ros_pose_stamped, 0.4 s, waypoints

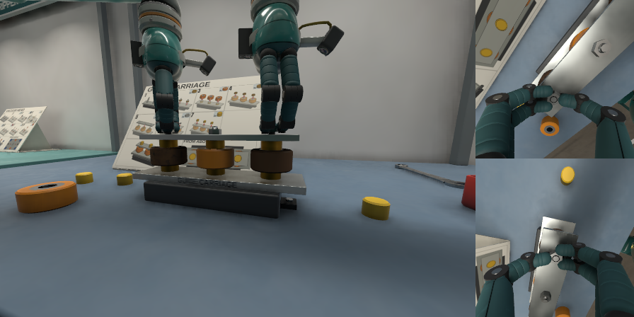R 425 45 101, -1 -1 -100, -97 -25 1, 6, tips 0 -13 128, 12 9 129, -12 11 130. L 424 215 101, 1 0 -100, -80 -60 -1, 7, tips 0 13 129, 12 -11 130, -12 -10 129. Base. Camera 183 26 102, 95 27 -14, 27 -96 0
right_pose: {position: {x: 0.4255, y: 0.0452, z: 0.1012}, orientation: {x: 0.790, y: -0.613, z: 0.002, w: 0.007}}
right_gripper: {position: 0.0060}
right_thumb: {thumb_x: 0.0000, thumb_y: -0.0130, thumb_z: 0.1284}
right_index: {index_x: 0.0115, index_y: 0.0090, index_z: 0.1293}
right_middle: {middle_x: -0.0115, middle_y: 0.0111, middle_z: 0.1302}
left_pose: {position: {x: 0.4244, y: 0.2151, z: 0.1012}, orientation: {x: -0.895, y: 0.446, z: -0.004, w: 0.002}}
left_gripper: {position: 0.0068}
left_thumb: {thumb_x: 0.0000, thumb_y: 0.0135, thumb_z: 0.1286}
left_index: {index_x: 0.0115, index_y: -0.0108, index_z: 0.1299}
left_middle: {middle_x: -0.0115, middle_y: -0.0102, middle_z: 0.1292}
base: {forward: 0.0000, left: 0.0000, turn_left: 0.000}

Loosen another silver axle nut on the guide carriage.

right_pose: {position: {x: 0.4246, y: 0.0442, z: 0.1020}, orientation: {x: 0.983, y: -0.184, z: 0.000, w: 0.003}}
right_gripper: {position: 0.0000}
right_thumb: {thumb_x: 0.0000, thumb_y: -0.0074, thumb_z: 0.1258}
right_index: {index_x: 0.0115, index_y: 0.0060, index_z: 0.1283}
right_middle: {middle_x: -0.0115, middle_y: 0.0050, middle_z: 0.1272}
left_pose: {position: {x: 0.4254, y: 0.2151, z: 0.1021}, orientation: {x: -1.000, y: -0.011, z: -0.001, w: -0.001}}
left_gripper: {position: 0.0000}
left_thumb: {thumb_x: 0.0000, thumb_y: 0.0042, thumb_z: 0.1246}
left_index: {index_x: 0.0115, index_y: -0.0031, index_z: 0.1260}
left_middle: {middle_x: -0.0115, middle_y: -0.0052, middle_z: 0.1271}
base: {forward: 0.0000, left: 0.0004, turn_left: 0.000}
